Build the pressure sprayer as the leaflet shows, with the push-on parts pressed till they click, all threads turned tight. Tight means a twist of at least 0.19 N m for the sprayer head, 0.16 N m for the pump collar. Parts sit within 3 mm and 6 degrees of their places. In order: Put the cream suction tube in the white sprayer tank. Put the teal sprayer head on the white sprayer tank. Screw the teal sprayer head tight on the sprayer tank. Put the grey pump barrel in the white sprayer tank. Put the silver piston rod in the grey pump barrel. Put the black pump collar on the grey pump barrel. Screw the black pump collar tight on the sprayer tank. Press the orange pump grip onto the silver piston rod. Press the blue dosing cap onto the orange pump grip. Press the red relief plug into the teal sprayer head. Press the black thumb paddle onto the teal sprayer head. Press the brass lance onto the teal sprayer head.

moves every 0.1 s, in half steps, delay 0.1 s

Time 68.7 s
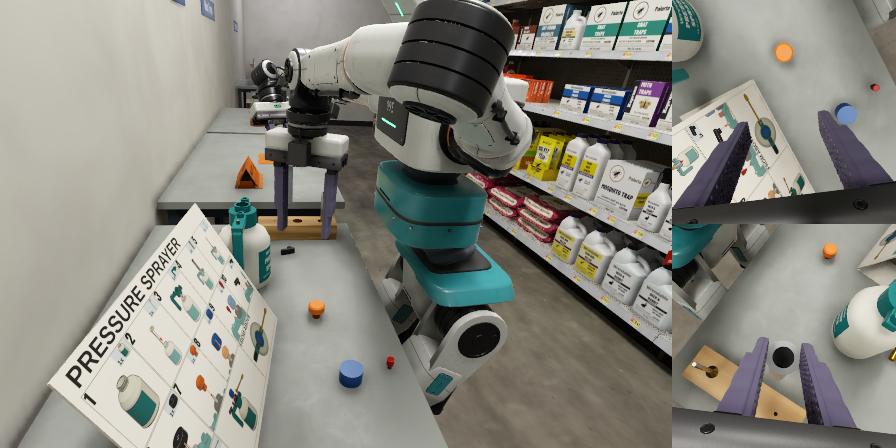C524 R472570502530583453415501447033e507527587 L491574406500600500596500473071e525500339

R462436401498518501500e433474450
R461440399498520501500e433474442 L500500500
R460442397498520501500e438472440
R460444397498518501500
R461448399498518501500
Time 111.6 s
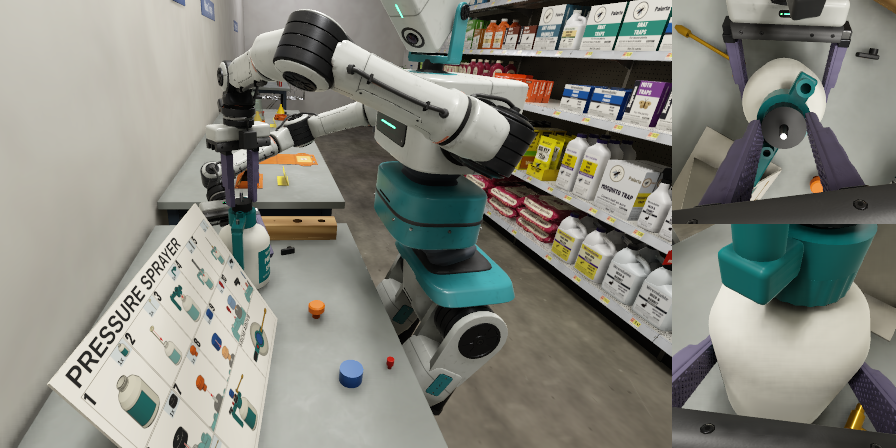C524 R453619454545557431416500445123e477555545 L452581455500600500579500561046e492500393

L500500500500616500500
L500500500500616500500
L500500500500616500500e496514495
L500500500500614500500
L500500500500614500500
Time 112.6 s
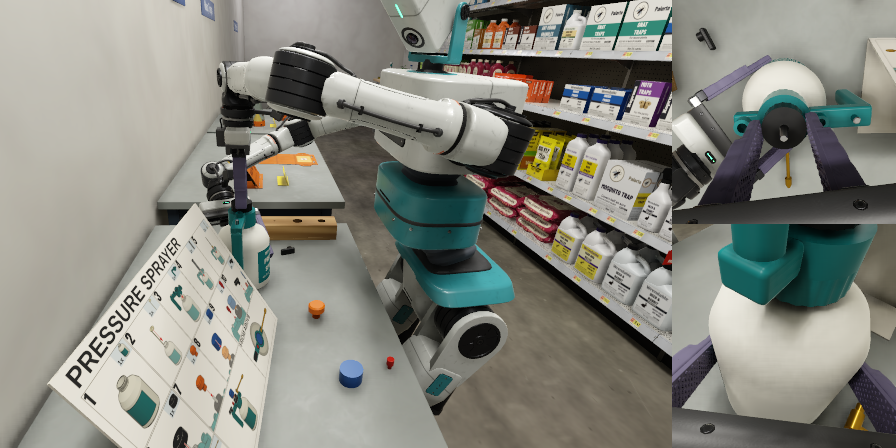C524 R452619454544557431416501446123e477555545 L452582455500600500507500400046e489510390

L495500497499608503500
L498502501500572500500
hold
hold
hold
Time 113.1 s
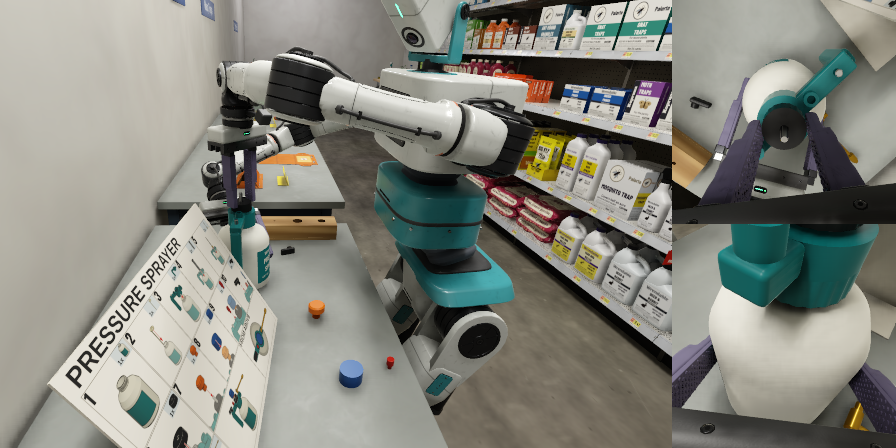C524 R452619454544558431416500446123e477555546 L452582455500600500447500415046e489512390

hold
hold
R502500499500498500505 L499500498500502500511
hold
hold
L500500500
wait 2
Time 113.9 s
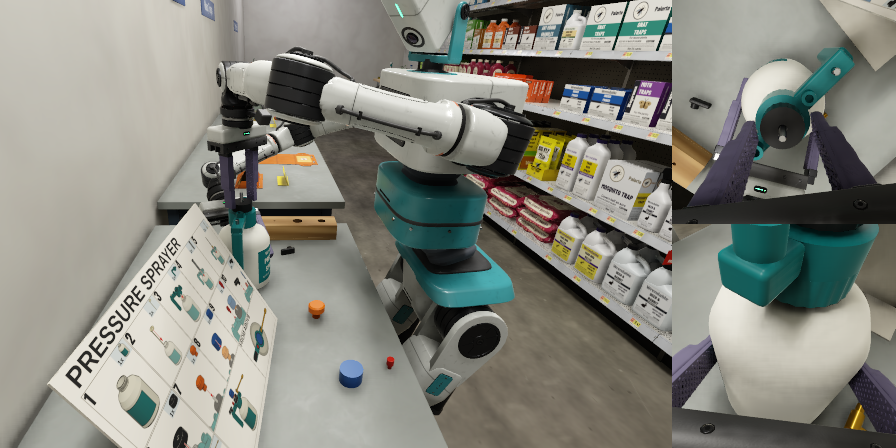C524 R453619454545558432416500445123e477555545 L452582455500600500447500415057e489512390

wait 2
L500500500500500500497
hold
L500500500500474500500
L500500500500428500500
L500500500500422500493
L500500500500458500500
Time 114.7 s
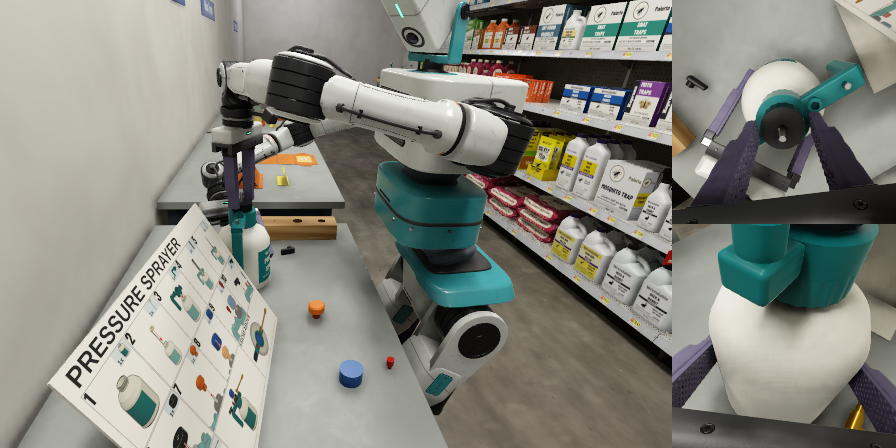C524 R453619454545558432416500445123e477555545 L452582455500600500476500403047e489511390

L500500500500488500493
hold
hold
hold
L500500500500526500493
L500500500500572500504
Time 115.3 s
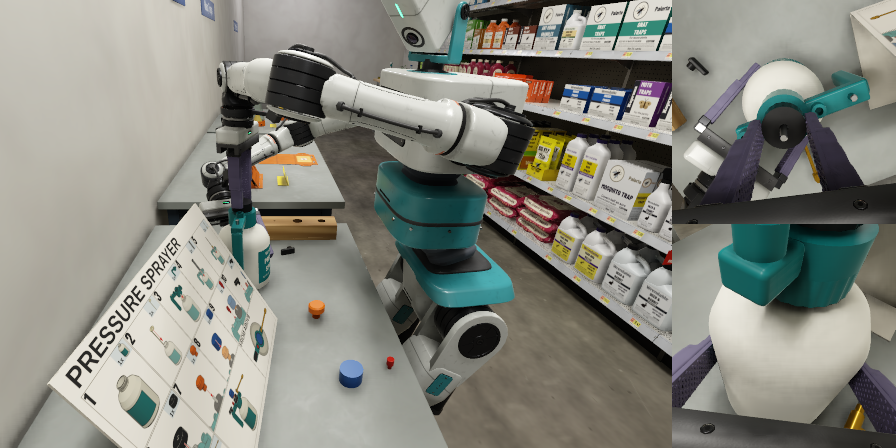C524 R453619454545558431416500445123e477555545 L452582455500600500485500401045e489511390

R501500502 L500500500500582500500
L500500500500548500504
hold
L500500500500504500500
hold
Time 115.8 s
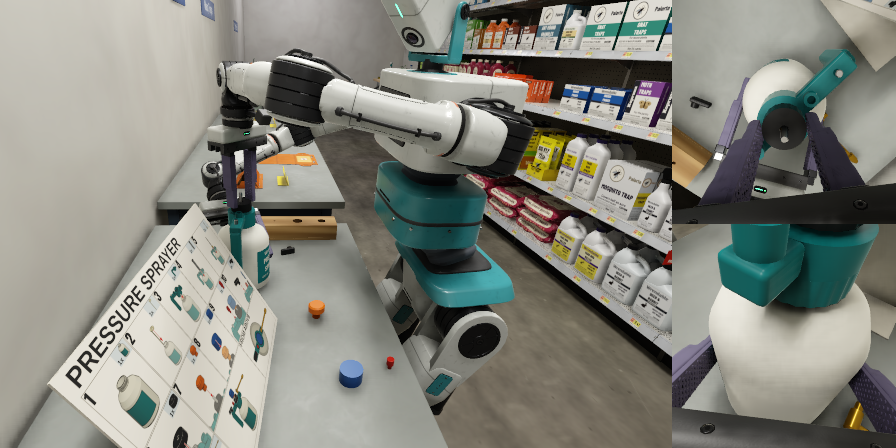C524 R452619454544558431416500446123e477555545 L452582455500600500447500415046e489512390

L500500500500502500504
hold
hold
L500500500500502500510
hold
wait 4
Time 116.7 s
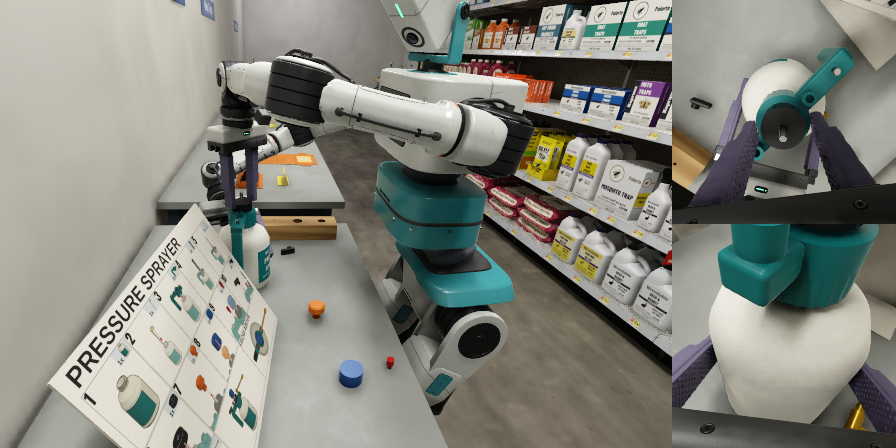C524 R453619454545558432416500445123e477555545 L452582455500600500446500416056e489512390

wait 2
L502480499
L503460497e506472500
L515454489
L531466477
L555502461500504500500
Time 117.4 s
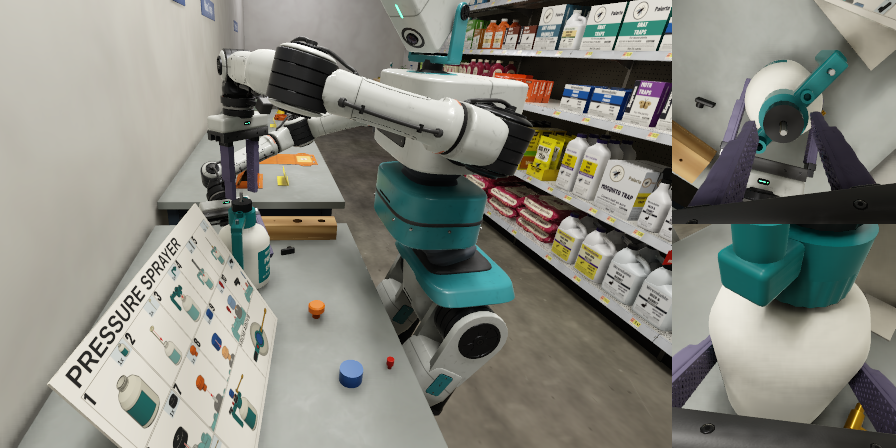C524 R453619454545557432416500445123e477555545 L453575454500600500446500416056e490508388

L575540446500508500500
L585562439500508500500
L585570439499508498505
L584574441499508498500
L582578442499510498500
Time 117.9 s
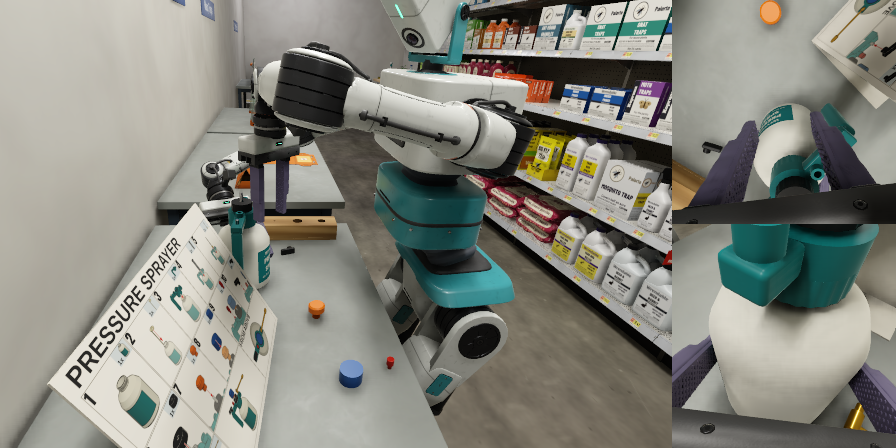C524 R453619454545557432416500445123e477555545 L472585440499600500441500419056e495511369

L581580444499510498500
L576580448499508498500e526534451
L565578456499508498500e523532461
L551572464500508500500
L532558477500506500500
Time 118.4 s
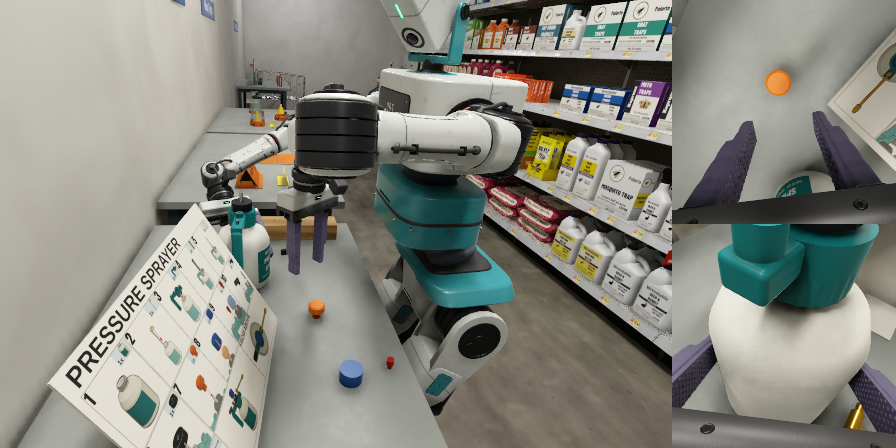C524 R453619454545558432416500445123e477555545 L493606426500600500435500424061e503520353

L517542486
L507522496
L502508499
L500500500
hold
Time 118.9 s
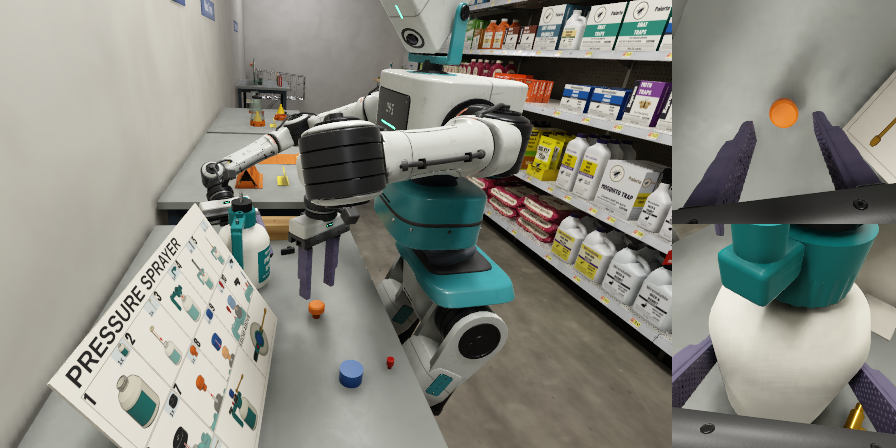C524 R453619454545558432416500445123e477555545 L498616423500600500433500426061e504526351

L500502500500502500490
L500518500
L500536500
L502546499
L500548500498500501500
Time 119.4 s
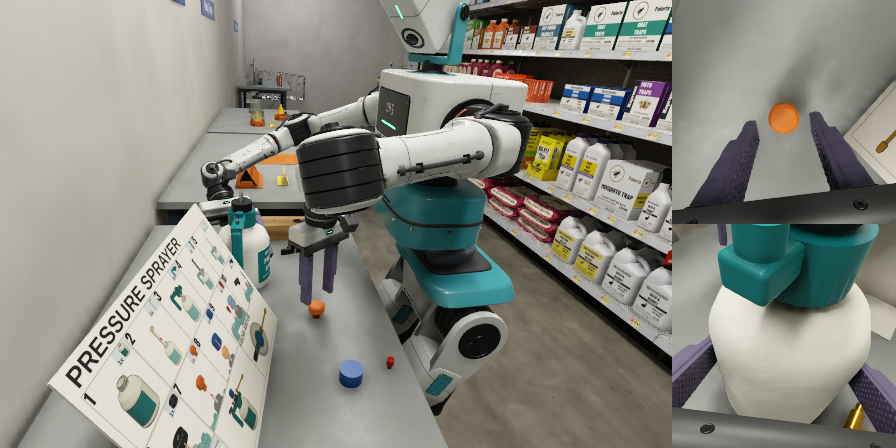C524 R453619454545558432416500445123e477555545 L498622423500600500432500427051e504530352

L500542500
L500532500
L500518500
L500506500500500500460
L500500500500500500460
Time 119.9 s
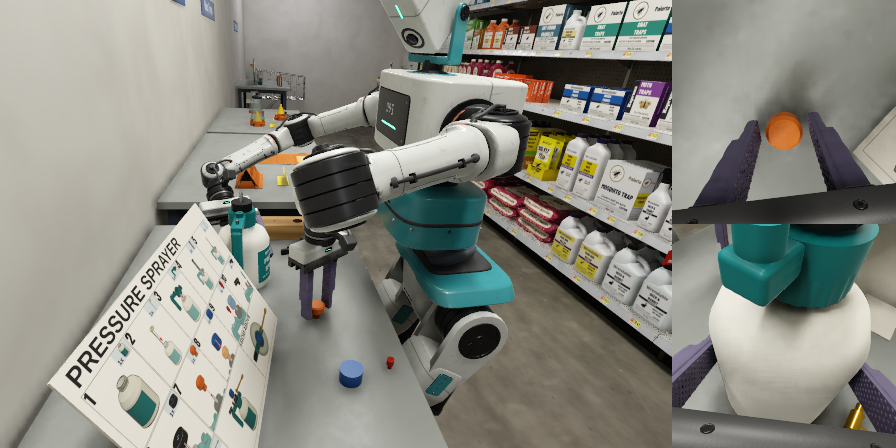C524 R453619454545558432416500445123e477555545 L498630422500600499432499427051e503534353

L500500500500500500460
hold
L500500500500500500460
L500500500500500500490
L500500500500500500490
L500500500500500500490
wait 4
L498476501
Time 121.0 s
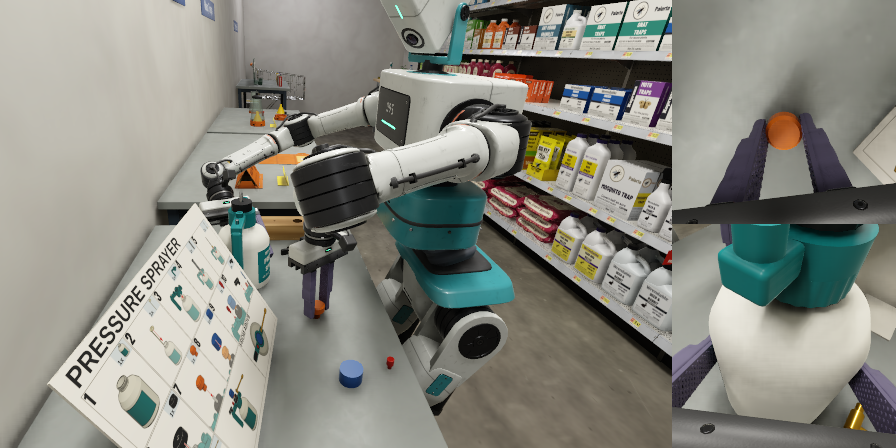C524 R453619454545558432416500445123e477555545 L498630422500600499432500427034e503534353

L497452503
L485428511
Re499500498 L468414523500498500500e490444514
L450402535500494500500
L438398543499494498500
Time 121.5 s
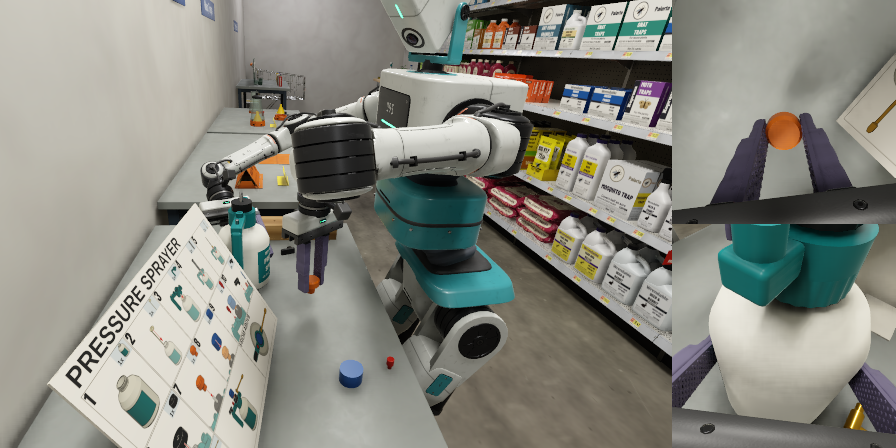C524 R453619454545558432416500445123e477555545 L493613426500600499433499426034e502526354

L431398548499494498500
L428400551500492500500
L426402551501492502500
L426402551501492502500
L425404554500494500500
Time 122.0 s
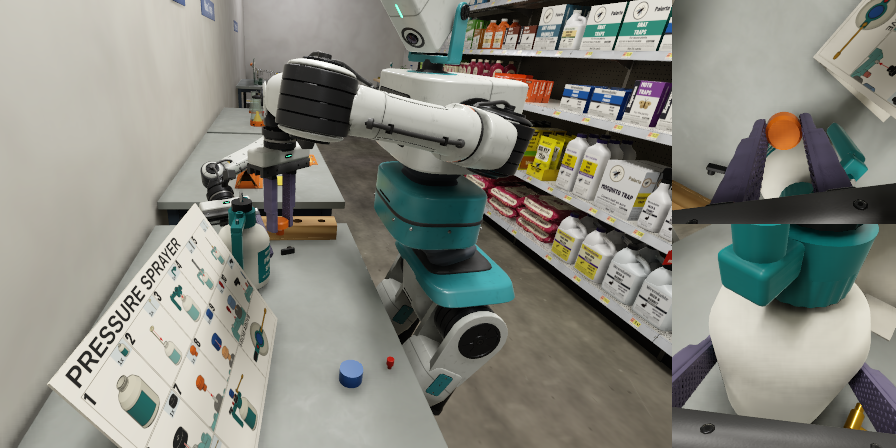C524 R453619454545557431416500445123e477555545 L474585439501600499438500421034e496512366

L423410554500494500500e486458574
L426420551501492502500
L433434545
L450468533501496502500
L467498521501496502500
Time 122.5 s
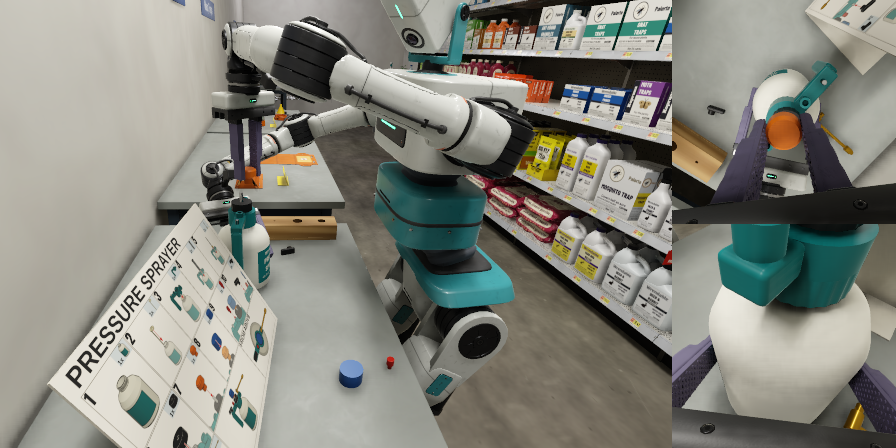C524 R453619454545557431416500445123e477555545 L455564453501600499442500418034e492503386

L482506510
hold
hold
hold
L498518501
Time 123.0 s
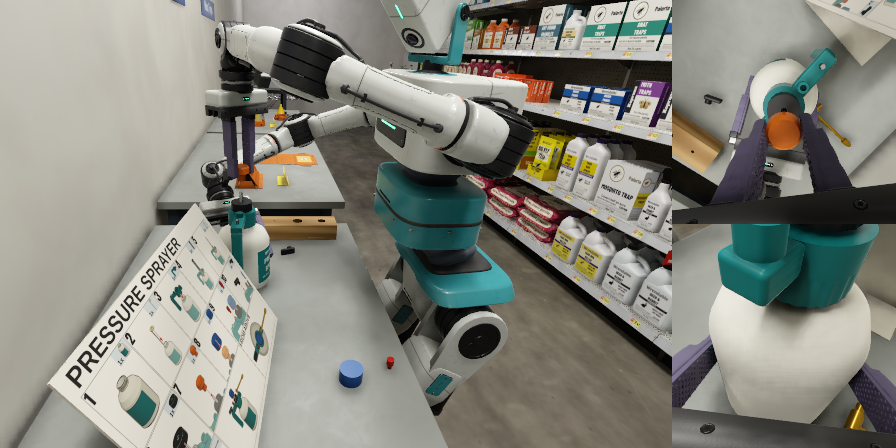C524 R453619454545558432416500445123e477555545 L452564455500600500444500417034e491503391

L497536503
L497538503500498500500
L498530501
L500528500
L500524500
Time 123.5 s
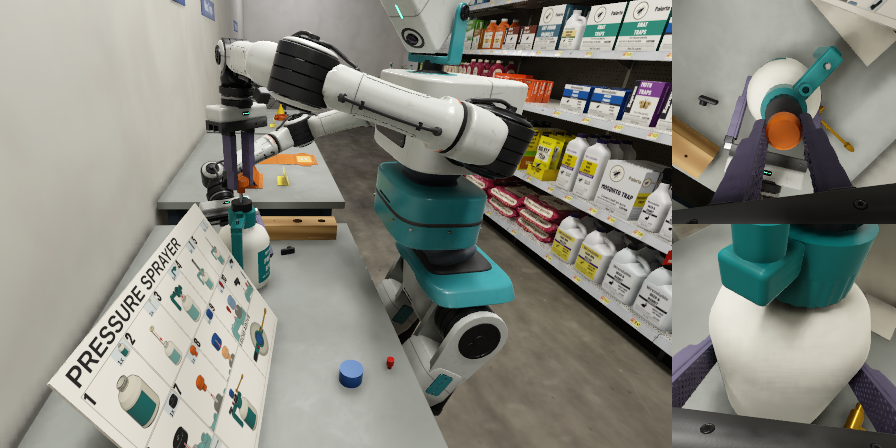C524 R453619454545557431416500445123e477555545 L452572455500600500444500417034e490507391

L500514500
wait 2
L500512500
L500520500
L500530500
L502538499
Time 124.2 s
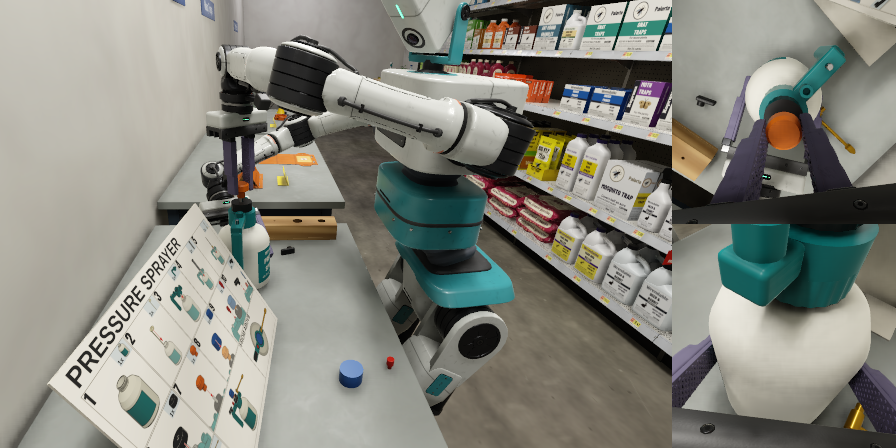C524 R453619454545557431416500445123e477555545 L451574455500600500445500417034e490508391

L502540499
L501536497
L501528497
L501520497
L501512497
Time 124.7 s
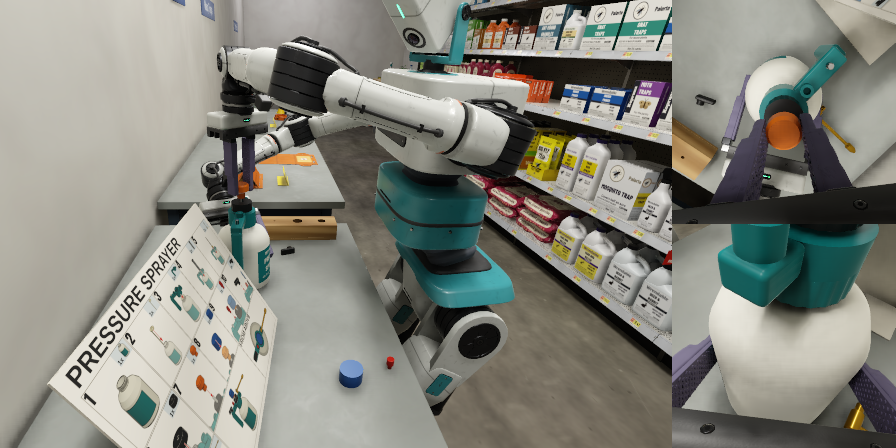C524 R453619454545558432416500445123e477555545 L451575455499600500445500417034e490509390

L501506497
L501504497
hold
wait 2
L502502499499500498511
hold
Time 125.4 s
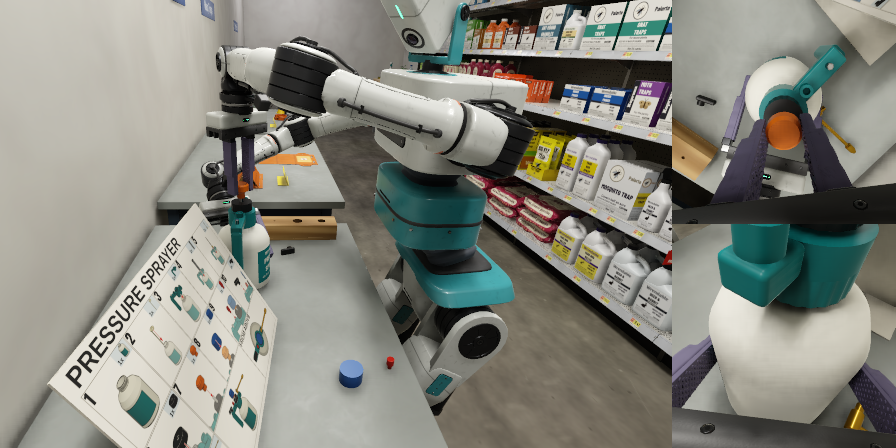C524 R453619454545558432416500446123e477555545 L451575455500600500444500417034e490509390

hold
hold
hold
hold
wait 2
L500480500
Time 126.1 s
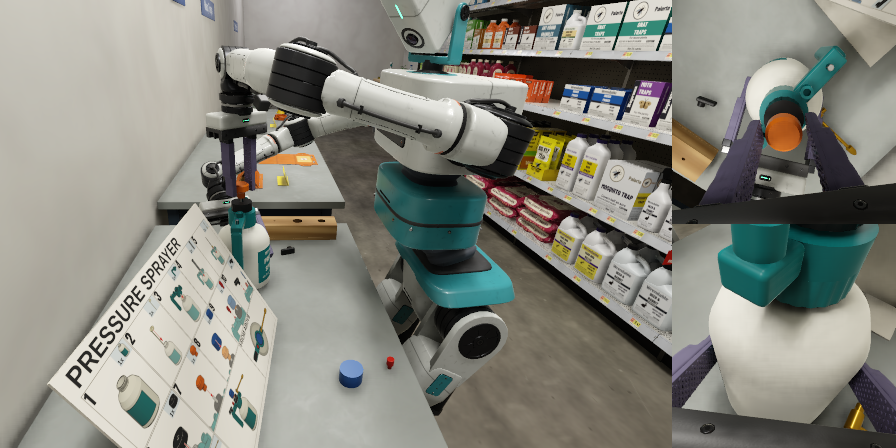C524 R453619454545558432416500445123e477555545 L452575455500600500444500417045e490509390

L501460497
L512454484500498500500
L524466465499494498500
L544494442501488497500e519486429
L561524421501482496500
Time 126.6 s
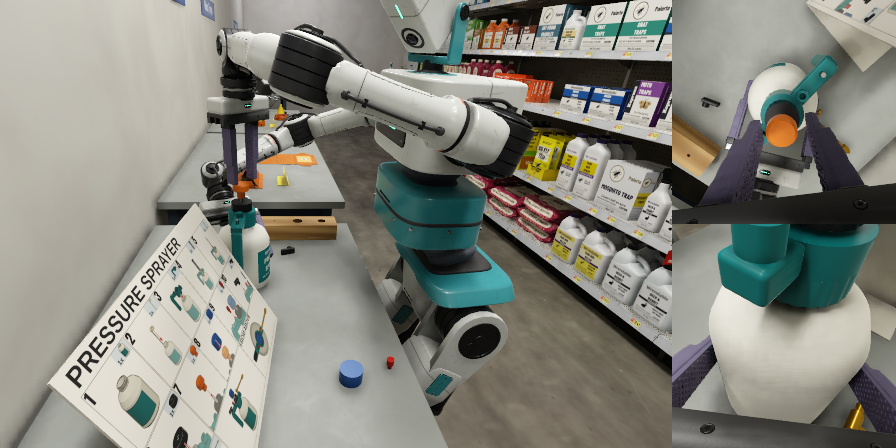C524 R453619454545558432416500445123e477555545 L454567452501600500446500416045e491505387

L570542410500476494500
L572548409501472491510
L570552412501472491500
L570556412499472492522e551522410
L570558412499472492500
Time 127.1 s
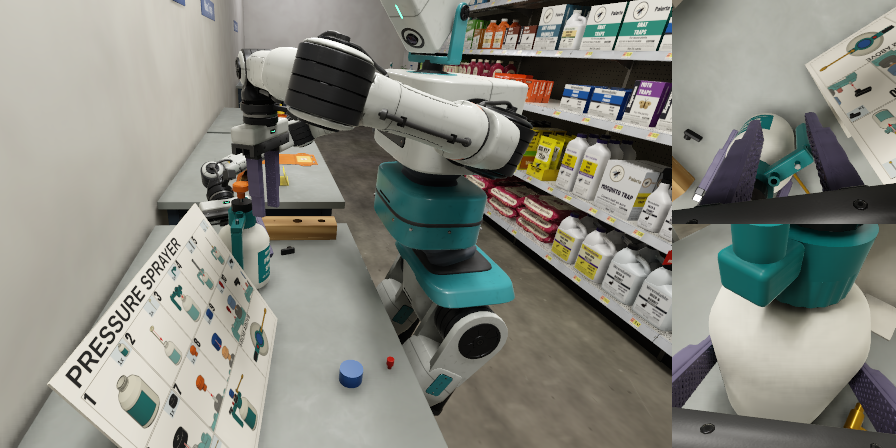C524 R453619454545558432416500445123e477555545 L472577429505600502466504406045e501508359

L568556413499470492500
L568558413499470490500
L567558415497470490500
L567560415497472490500e582532435
L567562415498472492500e589530444
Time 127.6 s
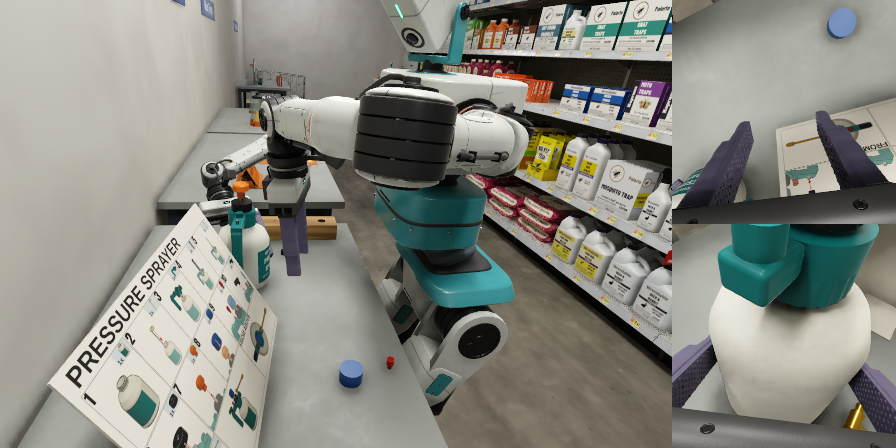C524 R453619454545558432416500445123e477555545 L491592405511599504494505400067e520517337

L568564417498470492500e595532450
L565564422497470490500e592530460
L556562433497474490500
L549558444496478493500
L534550464496484495500
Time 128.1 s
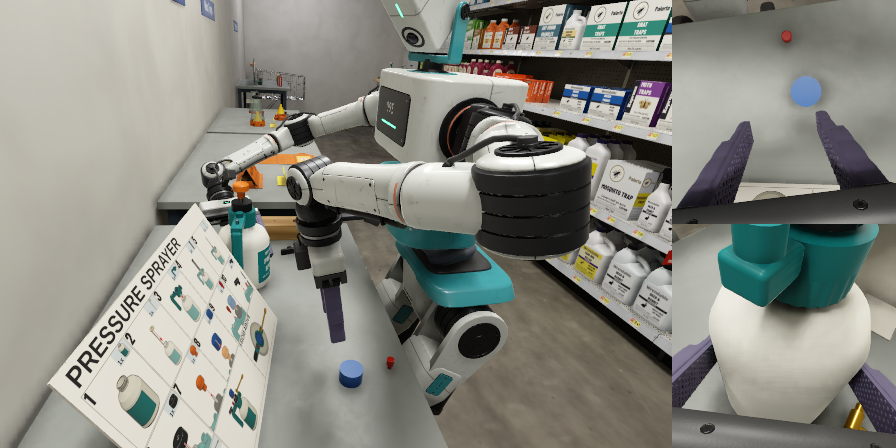C524 R453619454545558432416500445123e477555545 L508610384518598506521503402067e544525325

L521536481497488497500
L508520493
hold
L500500500
hold
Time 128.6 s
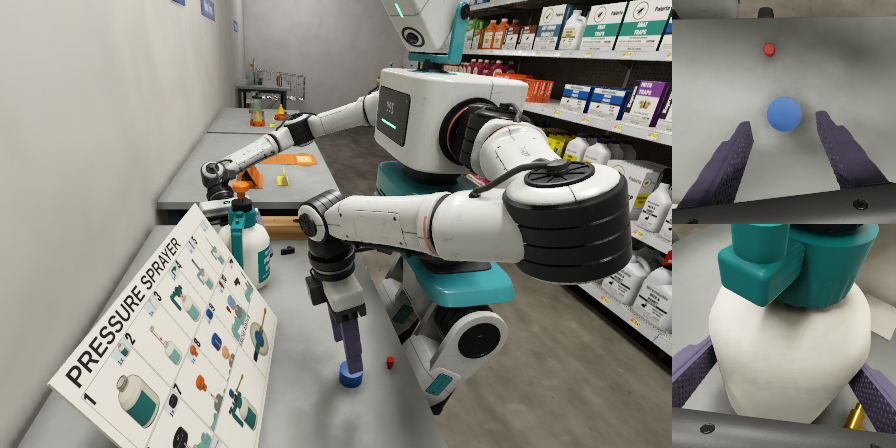C524 R453619454545558432416500445123e477555545 L514618379520598506530500405067e550528324

L500502500500500500490
L504516501
L509534503
L512546505
L511548503
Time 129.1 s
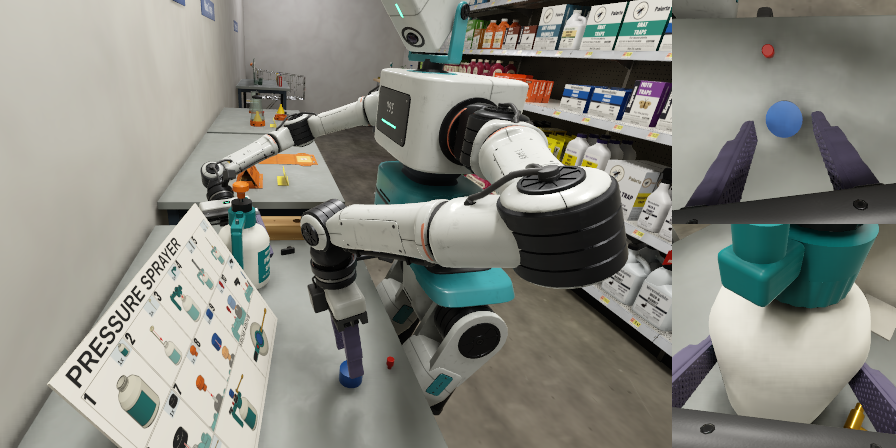C524 R453619454545558432416500445123e477555545 L515623379520598506530500405057e550529324

L508542504
L505532503
L503516501
L502504499500500500460
L500500500500500500460
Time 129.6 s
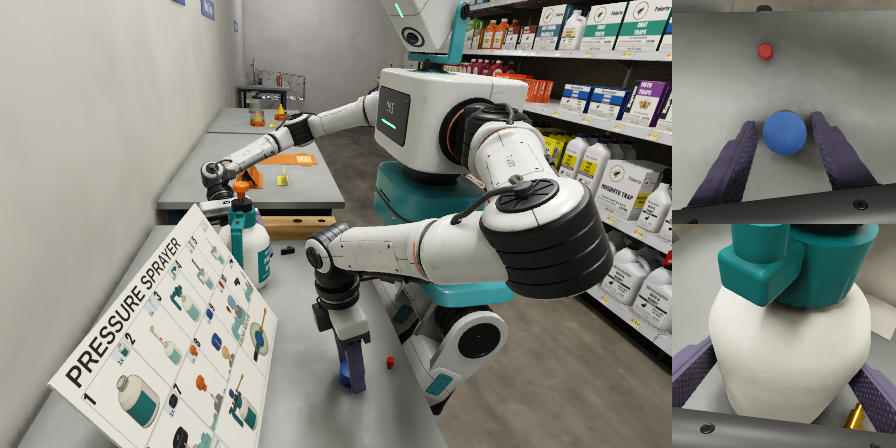C524 R453619454545558432416500445123e477555545 L517631380520598506530500405057e547532324

L500502500500500500460
L500502500500500500460
L500500500500500500490
L500500500500500500490
L500500500500500500490
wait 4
L500480500
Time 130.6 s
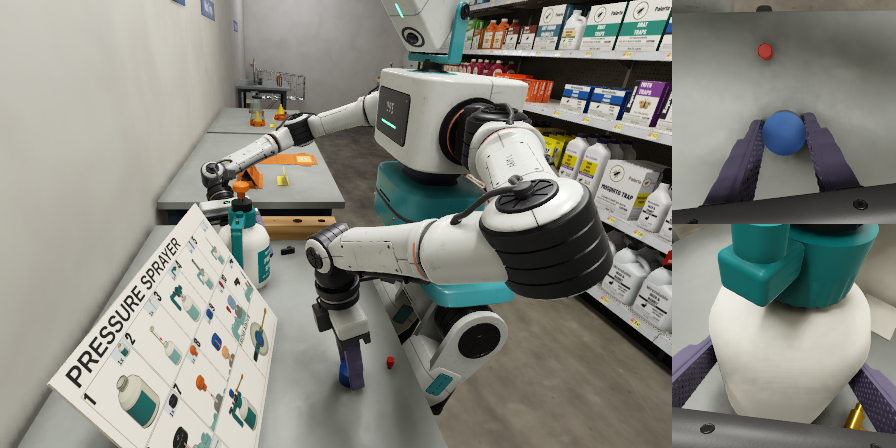C524 R453619454545558432416500445123e477555545 L517631380520598506530500405041e547532324

L497456503
L485438519500498500500
L470428537500496500500e465476507
Re498498501 L453422555500492500500e436470517
L443420569500490500500e418466527
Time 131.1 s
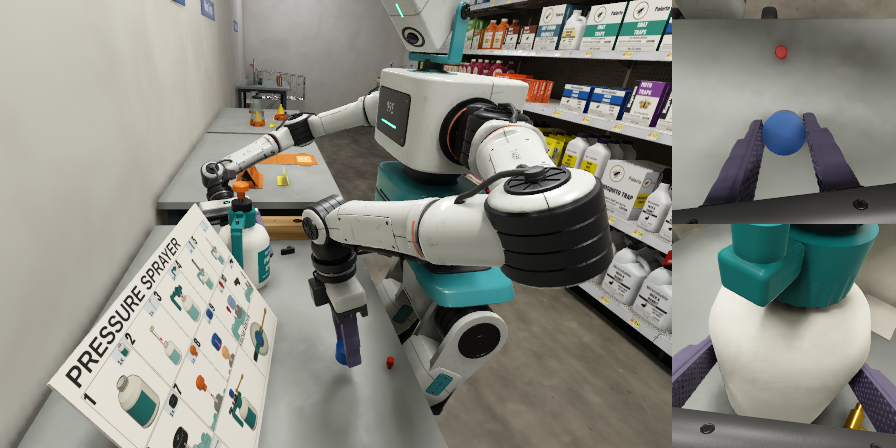C524 R453619454545558432416500445123e477555545 L513619384519598506531500405041e546529325

L438424575501490497500
L435426578502490499500
L434428580502488499500
L434428580500488500500
L432430581501488502500e428460563
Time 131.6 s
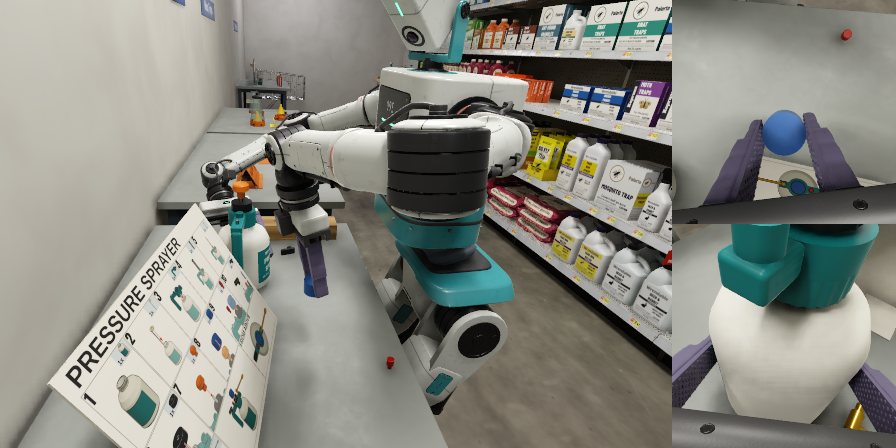C524 R453619454545558432416500445123e477554545 L497598404519598508540499409041e522520335

L434430580501488502500e436458567
L432430581503488501500e441462572
L432432581503488501500
L430436584501488502500
L430436584500488500500
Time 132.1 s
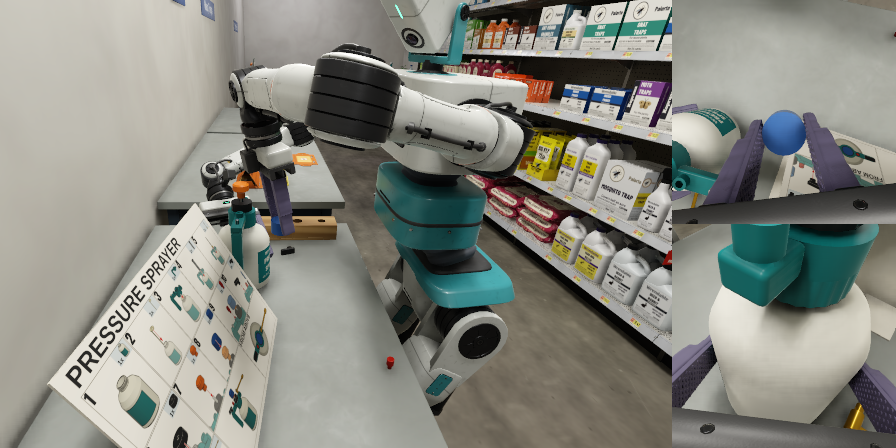C524 R453619454545558432416500445123e477555545 L478579426518598510551500414041e504510354

L430438584500488500500
L430440584503488501500
L435450578503488501500
L442464567501490502500
L457488548501492502500
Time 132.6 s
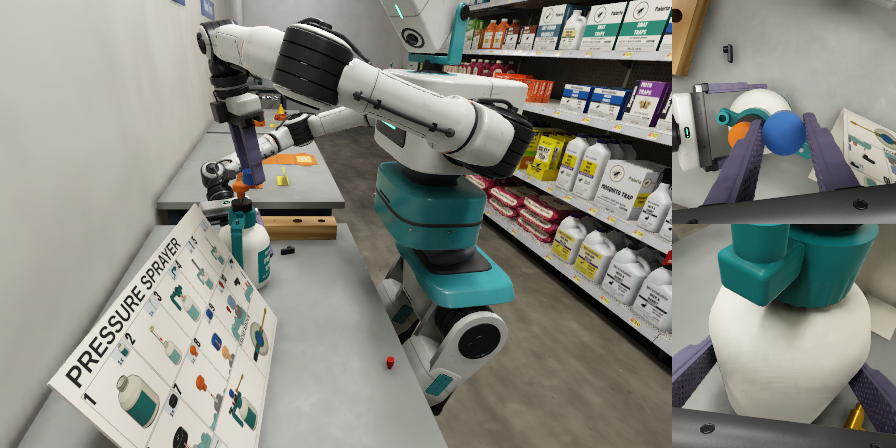C524 R453619454545557432416500445123e477555545 L458562450518598513560499420041e492503386

L472506530501494502500
L485510511
hold
L497500499
hold
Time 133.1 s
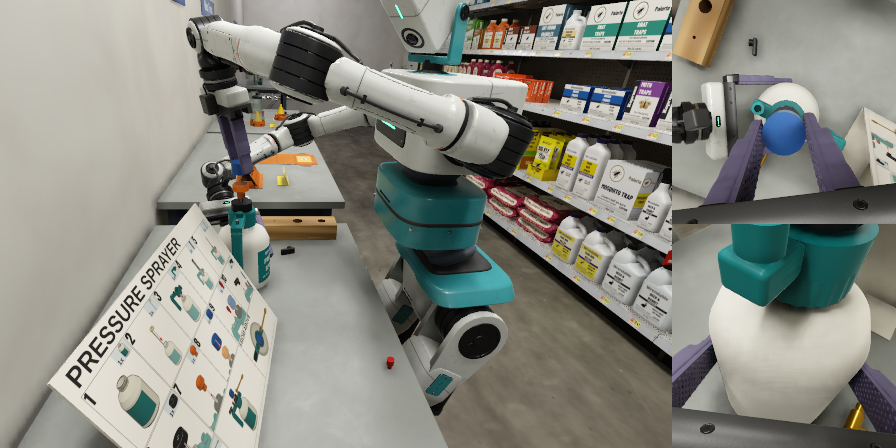C524 R453619454545558432416500445123e477555545 L453562456517598513563500422041e491504391

L500502500
L497516499501500502500e501498496
L496528499
L497530499
L500528500
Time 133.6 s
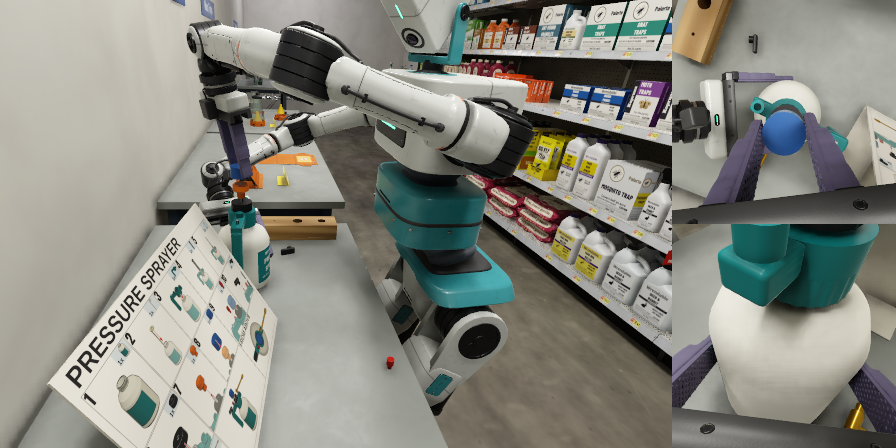C524 R453619454545558432416500445123e477555545 L452565456516598514563500422041e491504390

L500524500
L500524500
L500524500
L500522500
L500512500
